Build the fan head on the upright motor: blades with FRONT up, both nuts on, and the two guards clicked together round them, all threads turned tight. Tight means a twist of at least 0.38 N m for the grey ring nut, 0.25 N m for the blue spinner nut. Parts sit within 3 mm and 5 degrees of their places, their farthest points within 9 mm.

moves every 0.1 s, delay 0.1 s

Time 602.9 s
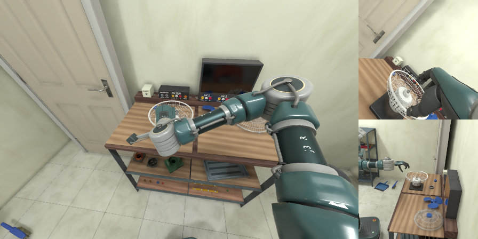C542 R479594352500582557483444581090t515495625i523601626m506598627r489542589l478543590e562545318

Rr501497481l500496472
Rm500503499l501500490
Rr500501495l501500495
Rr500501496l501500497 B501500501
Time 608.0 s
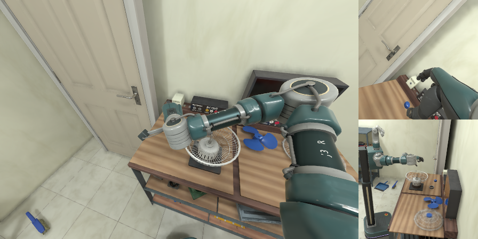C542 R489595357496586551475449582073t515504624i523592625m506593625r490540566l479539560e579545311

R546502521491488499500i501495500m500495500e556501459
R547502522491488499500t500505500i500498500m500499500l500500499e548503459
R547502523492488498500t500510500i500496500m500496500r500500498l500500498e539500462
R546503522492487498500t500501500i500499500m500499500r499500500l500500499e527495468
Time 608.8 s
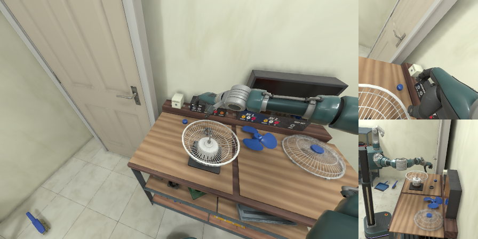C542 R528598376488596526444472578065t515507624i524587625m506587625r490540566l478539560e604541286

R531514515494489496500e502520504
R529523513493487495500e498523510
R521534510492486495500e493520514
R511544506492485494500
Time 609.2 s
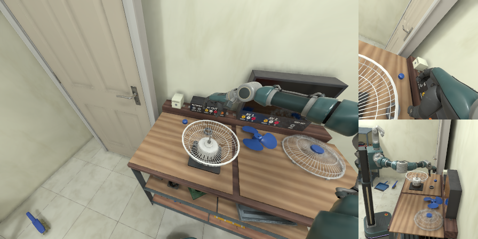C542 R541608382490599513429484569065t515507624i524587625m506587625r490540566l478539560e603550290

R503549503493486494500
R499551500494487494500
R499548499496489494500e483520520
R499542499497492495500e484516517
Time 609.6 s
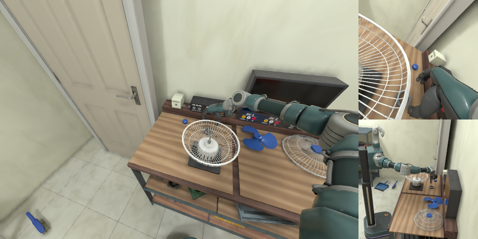C542 R542630382498600502416497554065t515507624i524587625m506587625r490540566l478539560e597559298

R499531499498496497500
R499519498
R499507498
hold
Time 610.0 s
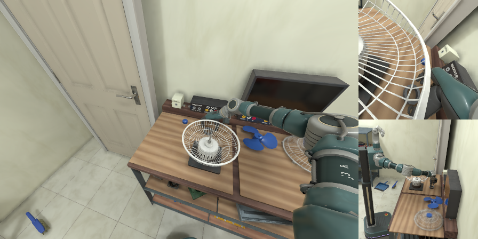C542 R542639382500600500414500551065t515507624i524587625m506587625r490540566l478539560e594562301

hold
hold
hold
R499502499500499500500
R499506498
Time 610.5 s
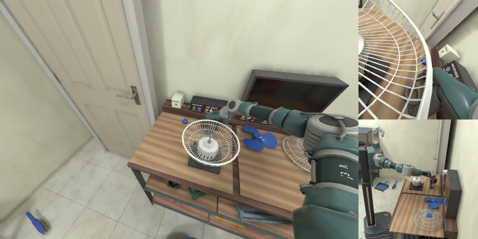C542 R542640382500600500414500551065t515507624i524587625m506587625r490540566l478539560e594563301

R499510498
R499513498t500504500i500497500m500497500
R499511498t500506500i500495500m500495500
R500508498i500495500m500495500
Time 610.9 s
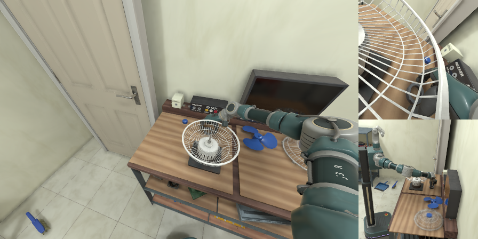C542 R542645382500600500414500551060t515510624i524584625m506585625r490540566l478539560e593565302

Rt500505500i500495500m500495500
Rt500505500i500495500m500495500
R499501499i500495500m500495500
Rt500504500i500495500m500495500
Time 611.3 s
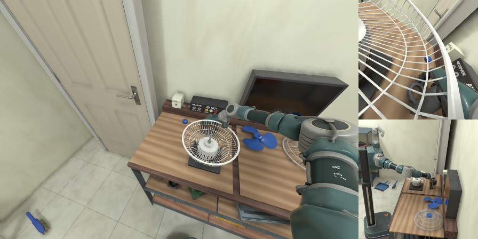C542 R542645382500600500414500551052t515513624i524579625m506580625r490540566l478539560e593566302

Rt500499500i500495500m500501500
Ri500495500
Rt500504500i500499500m500498500
Rt501512499i500496499m500494499r500500498l501500498
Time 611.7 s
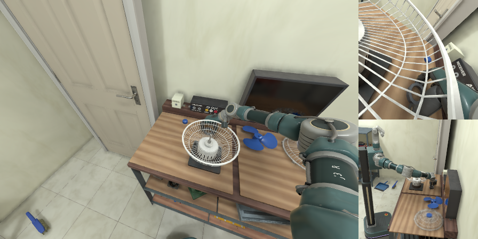C542 R542645382499600500414499551052t515512624i524577626m506580625r490540566l478539560e593566302

Rt501519498i499493499m500491498r500500497
Rt501519497i499492499m500492498l501500497
Rt501519497i499491499m500491498r500500497l501500497
Rr500500497
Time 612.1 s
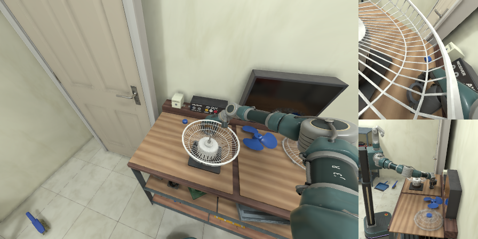C542 R542645382500600500414500551048t515514624i524577625m506578625r490540563l479539557e593566302

R499496499500498500500r500500497l500500498
R499490499500495500500r500500497l500500498
R499478499500492500500
R499470498500489500500r500501497l500501498e498489502
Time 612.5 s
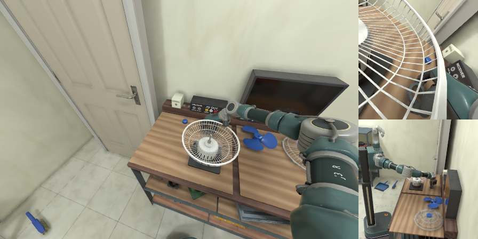C542 R542641382500600500410500545048t515515624i524577625m506577625r490540560l479539554e593565302

R499466498501487500500
R499468498500487499500
R499476498500490499500r499501498l500501499
R499484499500494500500
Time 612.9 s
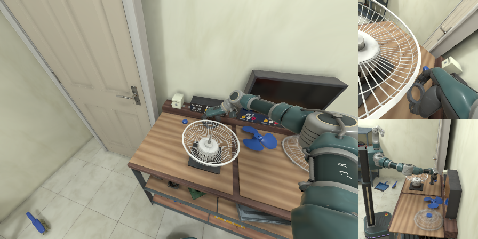C542 R542629382500600501404500528048t515515624i524577625m506577625r490541557l479540552e592561303

R499492499
Rr500502499l500501499
hold
hold
R499494498500498500500
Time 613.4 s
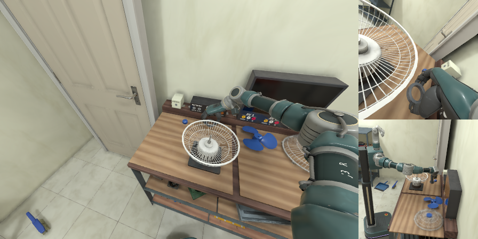C542 R542627382500600500403500526048t515515624i524577625m506577625r490543556l478542551e592561303

R499487498500495500500
R498475499500491500500
R498466499500487500500
R498460498500484500500e487485509
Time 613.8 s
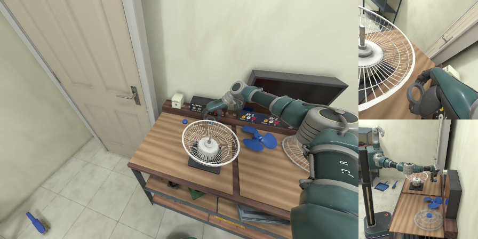C542 R542617382500600500401500513048t515515624i524577625m506577625r490543556l478542551e590558305

R497458495500483500500
R496461490500482499500
R495468484499482499500
R494476477499483500500
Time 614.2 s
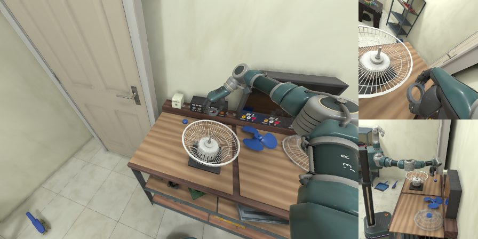C542 R541601378500600500401500486048t515515624i524577625m506577625r490543556l478542551e586552307

R492483471500483500500
R490491464500482500500e511496490
R488496458500482500500e513495489
R488498455499483500500
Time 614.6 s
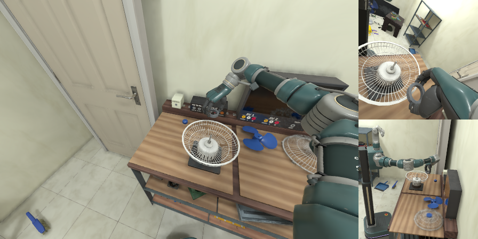C542 R537596364500600501408500460048t515515624i524577625m506577625r490543556l478542551e591549303

R488499455499483500500
R488501456499482500500
R488503458499482500500
R490508466499483500500e505502495
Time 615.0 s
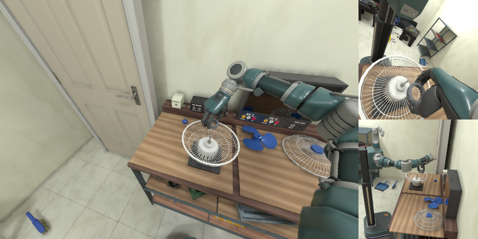C542 R533597345500600500422500437048t515515624i524577625m506577625r490543556l478542551e597550298

R493513475500483500500e500501500
R496521486500482500500
R497526493499482500500
R498527498499484500500
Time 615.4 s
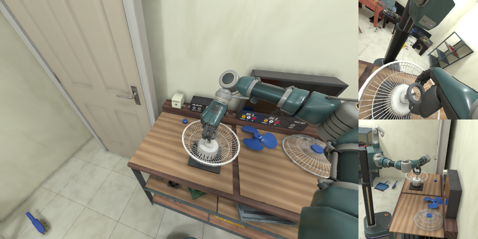C542 R531605338500600500442500419048t515515624i524577625m506577625r490543556l478542551e595552300

R500524499500486500500
R500517498500490500500
R499510498500494500500
R499504499500497500500
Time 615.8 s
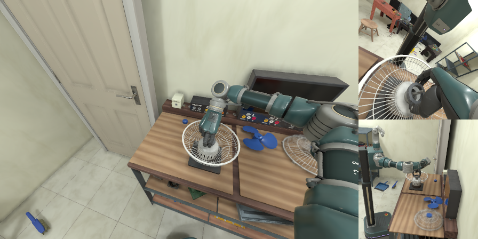C542 R531613338499600499455499411048t515515624i524577625m506577625r490543556l478542551e592555303

R499501499
hold
hold
R501502500
R502505500
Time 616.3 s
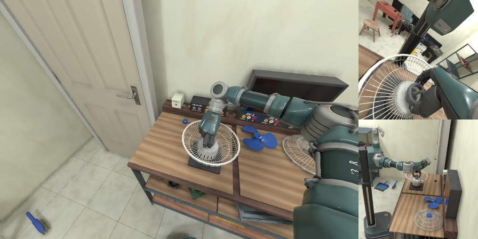C542 R531614338499600499456499410048t515515624i524577625m506577625r490543556l478542551e592555303

R502507500
R500507499501502500500t502518497
R499504499501513500500e507499494
R499502498500526500500
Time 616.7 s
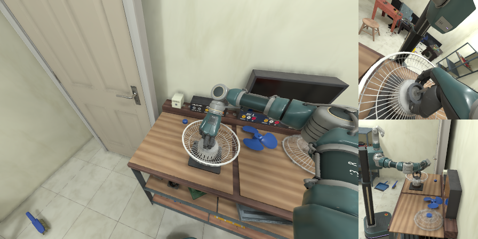C542 R532617339500600500449500414048t515515624i524577625m506577625r490543556l478542551e594556302

R499502499500539500500
R500502499500547500500
R500502499501551500500e531500462
R500502499501552500500
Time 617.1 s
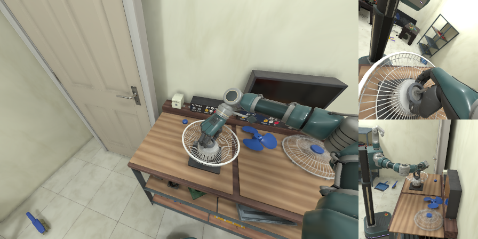C542 R532617339500600500407500463048t515515624i524577625m506578625r490543556l478542551e605557290

R500502499500551501500
R500502499500549501500
R500502499501544501500
R500501499501540500500e510497479
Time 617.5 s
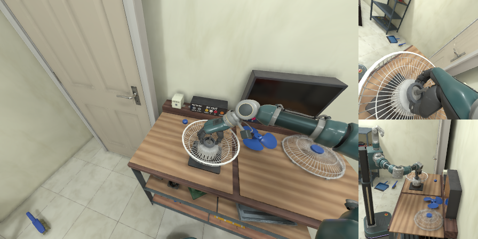C542 R531617339500600501405499532048t515515624i524577625m506578625r490543556l478542551e613557277

R500502499500538500500
R499502499500537500500
R500502498500537500500
R500502499500539500500
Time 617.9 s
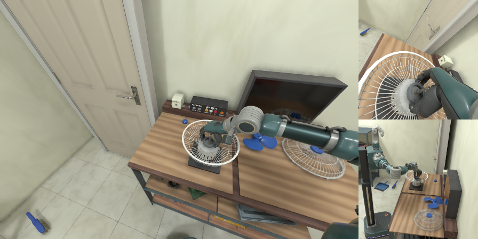C542 R531617339500600501437499577048t515515624i524578625m506578625r490543556l478542551e614557274

R499502499500541500500t503517498i498489498
R500502499500543500500
R500502499500547500500
R499502499500551500500
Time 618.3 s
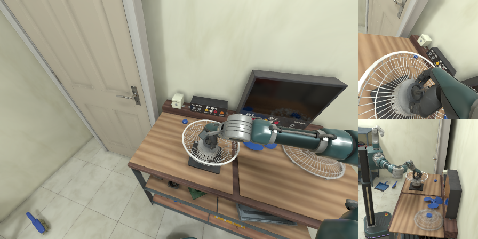C542 R531617339500600501496499600048t517515624i524577625m506578625r490543556l478542551e609556283

R499502499501552500500e468496545
R499502498501552499500
R499501498500553499500t501518498i499490499e461499541
R499502498499552500500e461490534
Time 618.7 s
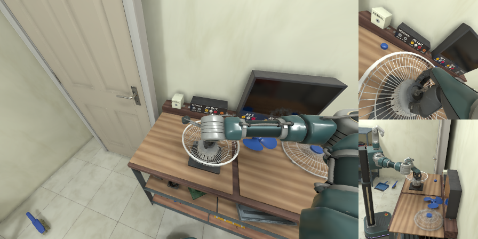C542 R532617339500600501567499574048t516515624i524577625m506577625r490543556l478542551e594556301

R499501498500545499500e465478526
R499501498500536499500e470476518
R499501498500523499500e484482509
hold
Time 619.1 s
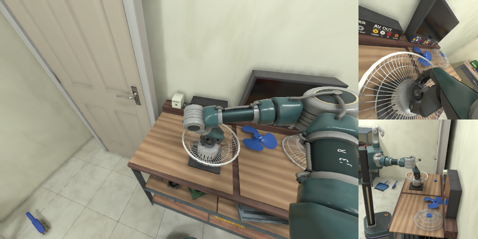C542 R532617339501600501595499531048t515515624i524577625m506578625r490543556l478542551e583546309

hold
Rt501515498i499491499m500492499
R499501498500499500500t500506500i499496500m500497500e498496500
Rt500499500i500501500m500501500e497492500
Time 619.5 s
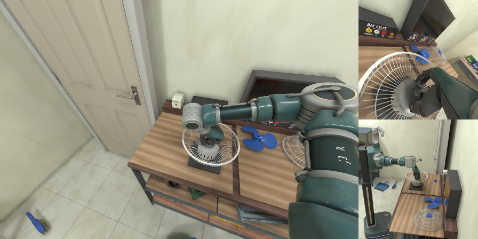C542 R532617339501600501596499530048t515515625i524578626m506578625r490543556l478542551e582545309

R499501498500499499500t500499500i500501500
R500501499t500499500i500502500m500502500
R501500499500497500500t500498500i500502500m500502500e503497497
R500499499500485500500t500496500i500505500m500504500e509495493
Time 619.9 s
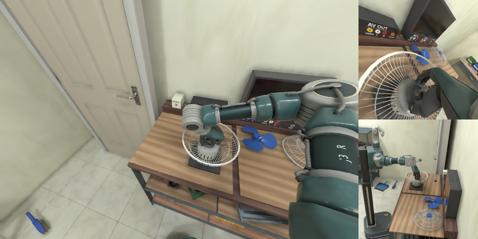C542 R532618339501600500595499532053t515512625i524580626m506580625r490543556l478542551e582543309

R499499499500472500500t500493500i500507500m500506500r500499502l500499501
R499499499500460500500t500495500r500498506l501498505
R499499499500451500500r500498504l500498504
R499499499500447500500r500498506l501499506
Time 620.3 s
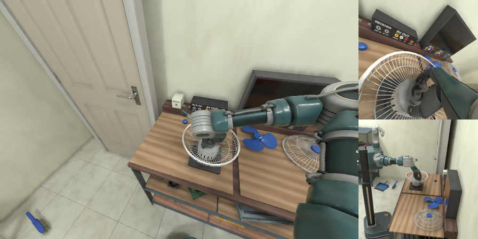C542 R532618339501600500563499578065t515507625i524587626m506586625r490541560l478540555e593543301

R499499499500446500500t500501500m500501500r500499505
R498499499501446500500l501500504e539512453
R498499499501448500500
R498499499500453500500r500500501
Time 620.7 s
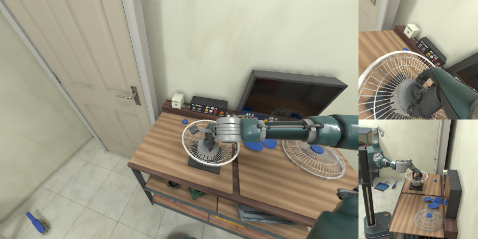C542 R531618339501600500487500599065t515507625i524587626m506586625r490540565l479539559e608548283

R499499499500459500500r500500501
R499498500500462501500
R499499500500464501500
R499499499500465500500
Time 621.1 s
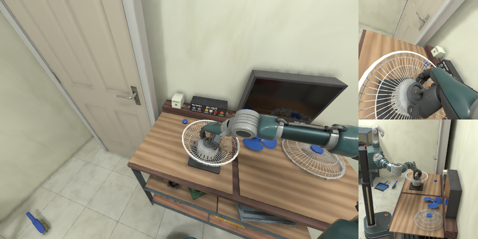C542 R531617339501600500434500575065t515507625i524587626m506586625r490540566l479539560e613551275

R499499499500466500500e501510501
R499499499501464500500
R500500498500462500500e496515511
R499499498500460500500
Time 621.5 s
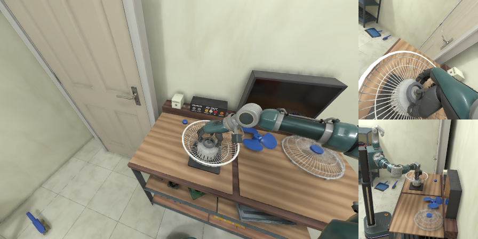C542 R531617339501600500405500531065t515507625i524587626m506586625r490540566l479539560e612555278

R498500497500454500500
R498498498500448500500
R498499498500446499500
R499499498500445499500e471499536
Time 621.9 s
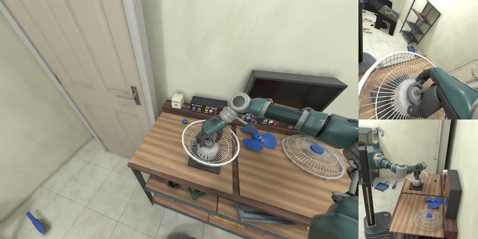C542 R531617339500600500409500459065t515507625i524587626m506587625r490540566l479539560e604557291

R500499498500445499500
R500498498500448499500t500502500i500498500m500497500
R500499498500456499500t500504500i500496500m500495500e473498525
R500499498500466499500m500495500
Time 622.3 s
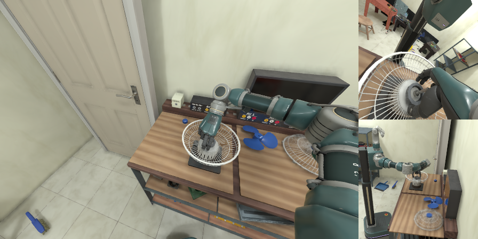C542 R531617338499600500462500407061t515509625i524585626m506584625r490540566l479539560e591557304

R500500498500482499500t500504500i500496500m500495500
R500501499501494499500t500499500i500495500m500495500
R500499499501499499500i500495500m500495500
Ri500495500m500495500
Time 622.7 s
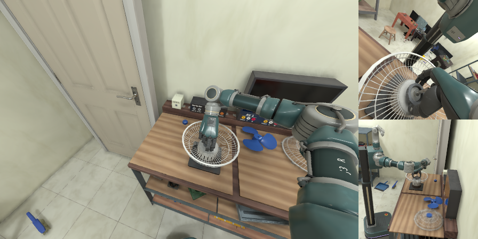C542 R532618338500600501478500402054t515510625i524579626m506578625r490540566l479539560e588558306

Ri500495500m500495500
R499500499500503500500i500494500m500499500
R499500499500514500500i500494500
R499500500500527500500t500504499i499498499m500497499e515499487
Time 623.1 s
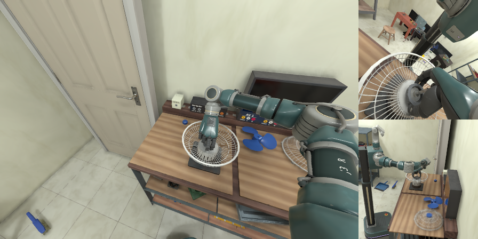C542 R532618338500600500470500405052t515509625i524574626m506576626r490540566l479539560e590558305

R499500500501538500500t500511499i499495498m500494498r500500498l500500498
R499499500501546500500t501517498i499492498m500491497r500500497
R499499500500550501500t501516499i499491499m500490498l501500497e530500468
R499499500500550501500t502517498i499489498m500488497r500500497
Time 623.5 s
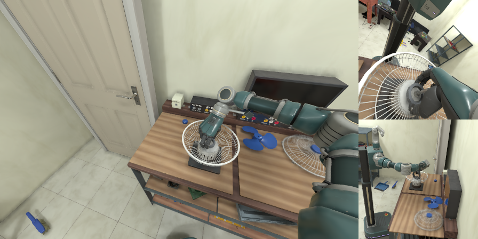C542 R531617338501600500418501442047t515513624i524574625m506575625r490540564l479539558e601556295

R499499501501550501500r500500497l501501498
R500499501501550500500l500500498
R500499500501547500500i498490498r500500497l500500498e520498468
R501499500501545501500
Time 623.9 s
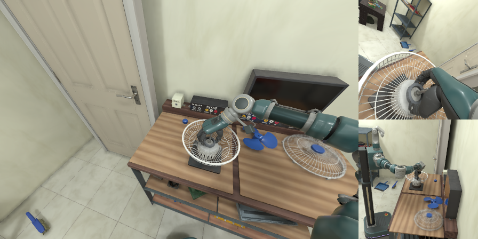C542 R531617339501600500401501511047t515513624i525574625m507575625r490540560l479540555e611556281

R501499500501542501500r500501497l500501498
R501499500501539501500
R501499500501537500500
R501499499501537500500i498489498r500501498l500501498
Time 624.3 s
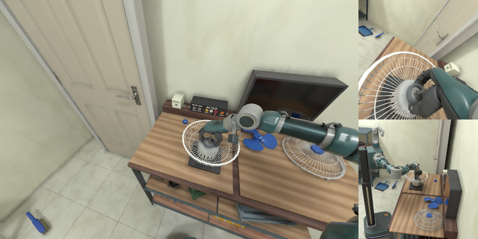C542 R531617339500600500424500565047t516513624i525574625m507575626r490541558l479541553e614557274

R501499499500537500500
R501499499500539500500
R501499499501543499500r499501499
R501499499501546499500e485496528
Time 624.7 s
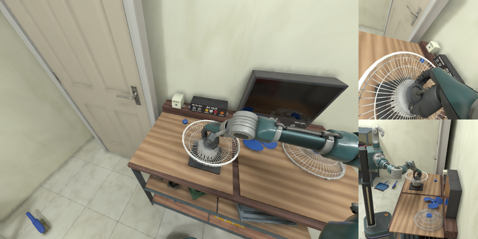C542 R531617339500600500473500596047t516513624i524574625m506575626r490542556l478542551e612557278

R500499498500548500500
R500499498500549500500
R500499498501550499500e466496543
R500499497500550499500
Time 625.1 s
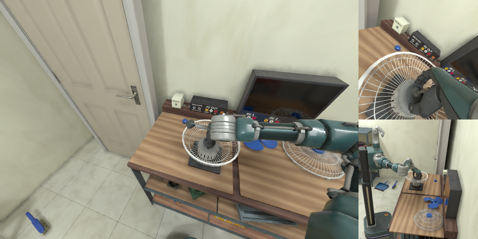C542 R532617339499600500544500590047t516513624i524574625m506575625r490542556l478542551e600555294

R500499497500550499500e465496535
R499499497500547499500e463483530
R499499497500540499500t499516498r500501500e467474522
R499498497500530499500e477477513
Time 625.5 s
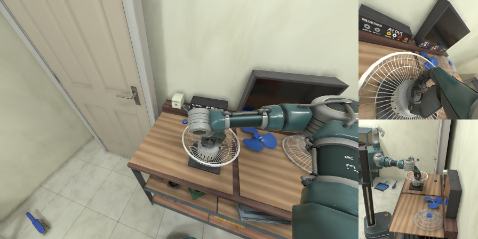C542 R532617339500600501591500542047t516513624i524574625m506575625r490542556l478542551e586549307

R499498497500516500500
hold
hold
R498498498499499499500t500515498i499491498m499489497
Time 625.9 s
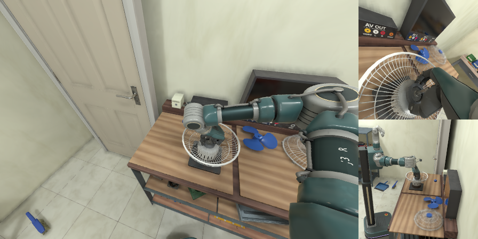C542 R532617339500600501596500528047t515513624i524574625m506575625r490543556l478542551e583546308

Rt500507500i499496500m500495499
R498499498500498500500t500499500i500501500m501500500
R498499498500498500500m500501500
R499499498t500498500i500501500m500501500
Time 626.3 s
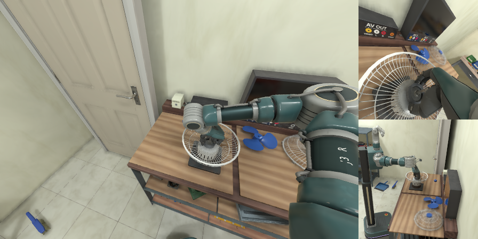C542 R532617339500600501595500530050t516512624i525576626m507577626r490543556l478542551e583546309

R499499499500496500500t500498500i500501500m500502500
R499499499500486500500t500496500i500503500m500503500
R499499499500475500500t500493500i499511499m500510499r500498504l501498502e514495489
R499500499500463499500t499496500i499509500m500508500r500499504l501497503
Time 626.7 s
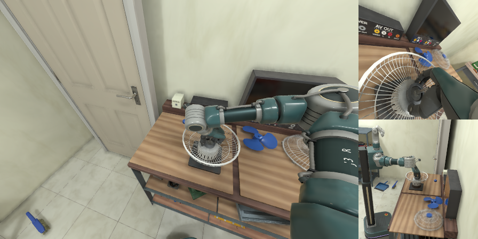C542 R532617339500600500587500549059t516508624i524581626m507582626r490542557l478541552e586545306

R499500499500454499500t499499500m500505500r500498507l500498505
R499500499500451500500i500501500m500501500e538502466
R499499499500451500500r500500504l500500502
R498499499500450500500t500501500r500500502l501500502
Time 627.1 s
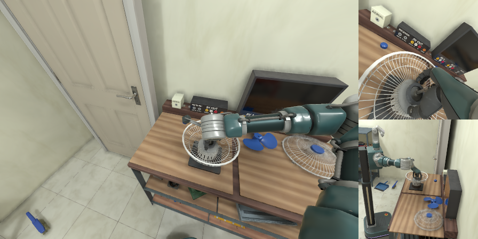C542 R532617339500600500535500594065t515506624i524586625m507587626r490540564l478539556e600546294

R498499499500451500500r500500502
R498499499501453500500l501500502e526510461
R498500499501456500500r500500501l500500502
R499499499500459501500
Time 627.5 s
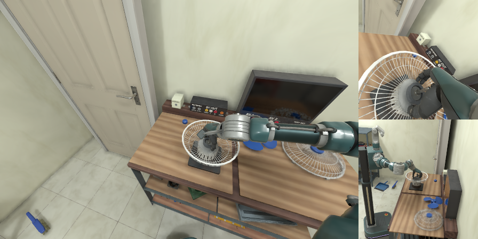C542 R531617339501600500465500594065t515507624i524586625m507587626r490540566l479539559e611550278

R499499499500462501500
R499499499500464501500
R499500500500466500500
R499499500501466500500e499509504
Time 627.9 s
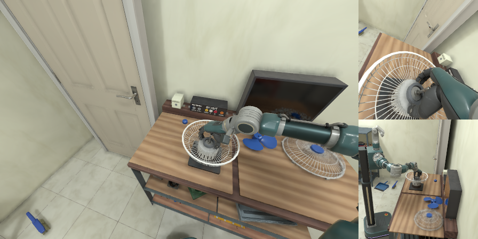C542 R531617339501600500421500562065t515507624i524586625m507587626r490540566l478539559e613551275

R499499499500465500500
R500500497500460499500e495514513
R499499498500455499500
R499500497500452500500
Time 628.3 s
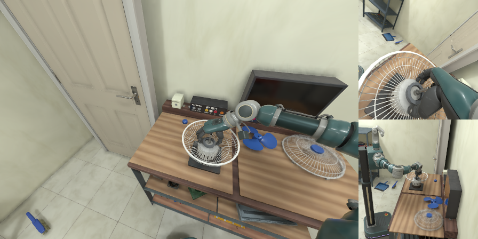C542 R531617339501600500400501507065t515507624i524586625m507587626r490540566l478539559e610556282

R498499498500450500500
R499500498500450500500
R499499498500450499500e472498534
R499499498500450499500
